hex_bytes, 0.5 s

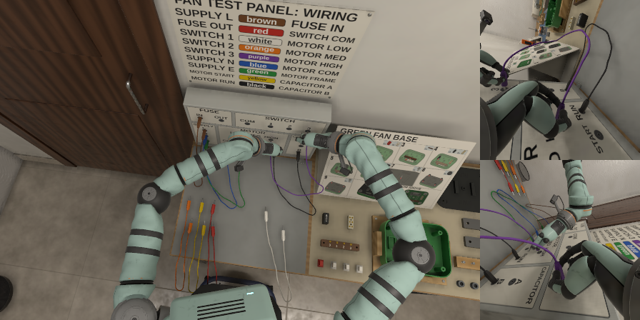R 209 916 421, -8 85 51, -98 -17 14, 2, tips 16 29 90, 17 48 91, 6 38 53. L 104 1017 431, 7 87 49, -99 0 14, 1, tips 16 -30 90, 15 -48 92, 5 -38 52. Base. Camera 1146, 0 93 36, 100 0 0

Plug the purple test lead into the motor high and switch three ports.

7D97FC81D800800800FFF81086C7B181D7987AB8008008007DD80D81B800800800FFF80D7C67CB80D83B7C2800800800800800800
